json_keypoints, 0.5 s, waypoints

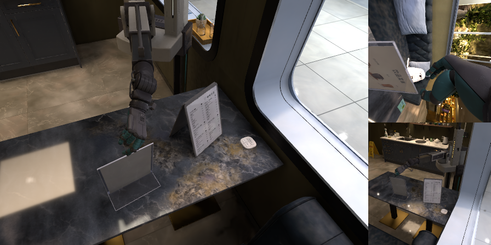R 818 355 349, 61 -45 -65, 61 79 2, 37, tips 15 19 122, 23 72 123, 6 71 122, -9 31 78, -19 32 70. Camera 1211 704 1024, -64 -22 -74, -36 93 3
{"arm": {"points": [744.7, 409.2, 427.5, 800.3, 332.2, 348.8, 835.4, 377.5, 350.1], "thumb": [15.2, 18.9, 121.5], "index": [23.5, 71.6, 122.8], "middle": [5.9, 71.1, 122.5], "ring": [-9.0, 31.2, 77.8], "little": [-18.6, 31.9, 70.2]}}

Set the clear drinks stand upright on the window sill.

{"arm": {"points": [744.9, 412.4, 418.1, 803.4, 336.0, 340.9, 837.0, 382.1, 341.9], "thumb": [14.9, 20.7, 121.8], "index": [23.6, 73.4, 123.1], "middle": [6.0, 73.6, 123.0], "ring": [-8.2, 31.2, 78.3], "little": [-17.7, 32.4, 70.6]}}
